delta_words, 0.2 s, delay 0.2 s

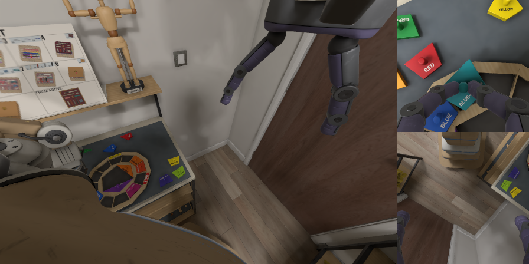R 112 121 164, 0 100 0, -88 0 48, 126, tips 0 -74 146, 0 74 147. L -509 568 235, -37 93 -2, -6 0 100, 7, tips 0 13 145, 0 -11 146. Base. Camera 651, 0 72 69, 100 0 0

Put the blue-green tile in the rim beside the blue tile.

R right 0 tipaway 0 L right 15 down 24 away 1 cw 17 close 7t500491496i500514494 B500500500
